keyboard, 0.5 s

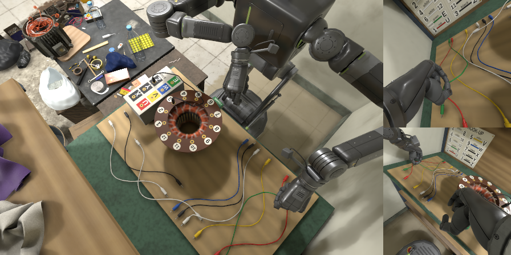R 178 655 377, 30 94 -15, -47 1 -88, 15, tips 17 26 106, 17 67 107, 6 44 74, -10 40 66, -22 39 59. L 290 746 19, -6 100 -3, 53 6 84, 0, tips 18 -40 106, 19 -51 107, 7 -45 63, -10 -42 56, -22 -42 51. Base. Camera 832, -2 93 37, 100 2 0

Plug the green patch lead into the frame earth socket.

R> d10 f18 s11 L> a24 r64 w42 k2 e18 j4
